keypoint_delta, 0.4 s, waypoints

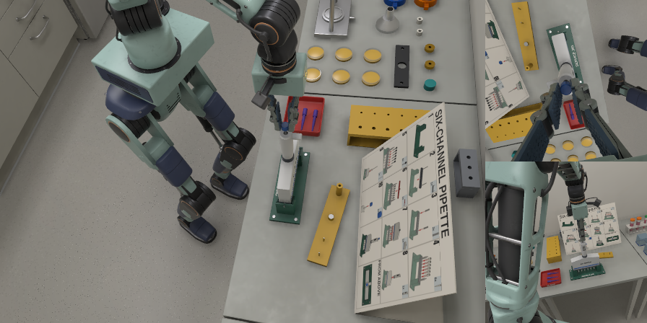R -14 780 575, 0 100 0, -98 0 20, 17. Base. Camera 1079, -11 85 52, 99 13 0

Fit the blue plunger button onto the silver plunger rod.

R500508500493500502508500498 B499500500
